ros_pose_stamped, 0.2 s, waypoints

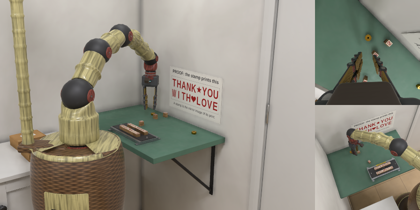R 774 -221 76, -2 1 -100, -12 -99 -1, 36. Camera -1448 -416 723, 96 7 -28, 7 -100 1
pose: {position: {x: 0.7742, y: -0.2209, z: 0.0759}, orientation: {x: -0.998, y: 0.060, z: 0.010, w: 0.004}}
gripper: {position: 0.0359}

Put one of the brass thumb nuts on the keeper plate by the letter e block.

pose: {position: {x: 0.8194, y: -0.2306, z: 0.0736}, orientation: {x: -0.993, y: -0.121, z: 0.003, w: 0.004}}
